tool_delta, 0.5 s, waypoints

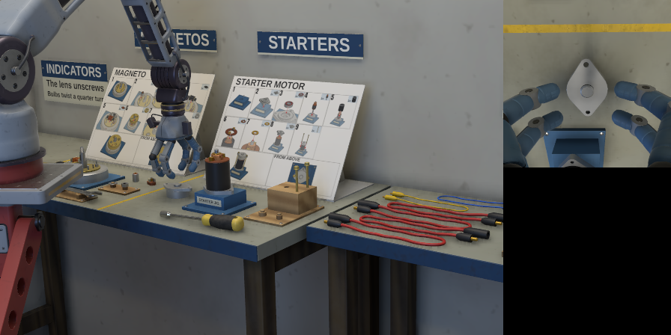R -208 512 2056, 0 100 0, 61 0 79, 57, tips 18 -36 137, 18 37 137, -18 37 137, -18 -37 137. Base. Camera 573, -1 24 97, 100 4 0

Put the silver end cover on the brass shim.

R498500547500500500499t500500500i500500500m500500500r500500499 B500500500
